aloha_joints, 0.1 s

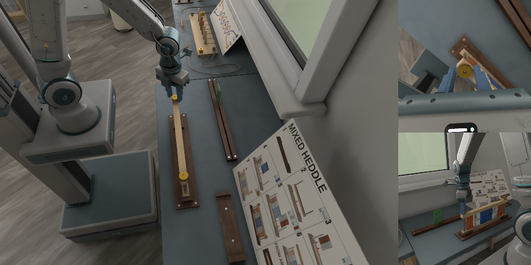R joints -23 13 -26 128 9 41 123, 430 -8 156, 0 0 -100, 73 -68 0, 36. Torso joints 429. Camera 409 -678 790, 10 60 -79, 98 -18 -1
[-0.394, 0.230, -0.459, 2.233, 0.157, 0.710, 2.148, 0.33, 0.429]

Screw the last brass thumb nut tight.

[-0.307, 0.223, -0.362, 2.231, 0.122, 0.706, 1.651, 0.33, 0.429]
